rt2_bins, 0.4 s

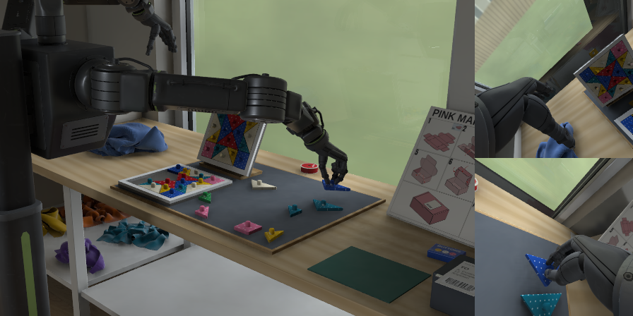R 632 -361 69, 0 0 -100, 90 -44 0, 6, tips 13 30 104, 20 48 106, 5 49 105, -8 34 51, -18 33 46. L 529 208 364, 0 0 -100, -100 0 0, 81, tips 13 10 103, 18 -89 104, 3 -90 105, -11 -90 102, -24 -88 86. Base. Camera -681 -1322 624, 68 68 -29, 71 -71 0

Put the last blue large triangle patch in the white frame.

0 91 200 130 127 127 196 255 128 128 128 128 128 128 128 127 128 128 128 126 127 128 127 128 128 128 128 128 128 0 128 128 128 128 128 128 128 128 128 128 128 128 128 128 128 128 128 128
